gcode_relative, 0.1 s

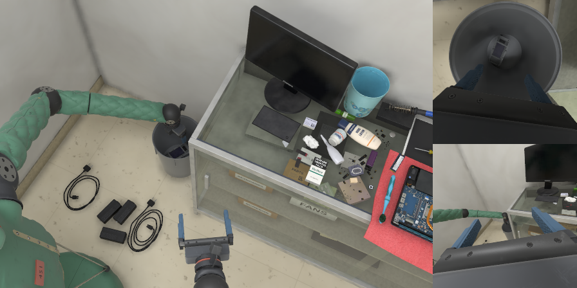R 612 -60 983, 23 95 -19, 97 -24 -1, 110. L 691 588 289, 8 5 -100, 46 -89 0, 90. Camera 492 -436 2156, 17 43 -88, 94 -33 2

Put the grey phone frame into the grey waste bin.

T1 G91 G1 X0.0 Y-0.1 Z0.0
T2 G91 G1 X0.2 Y-0.4 Z17.9 A1.3 B-2.3 C0.0 S90.1
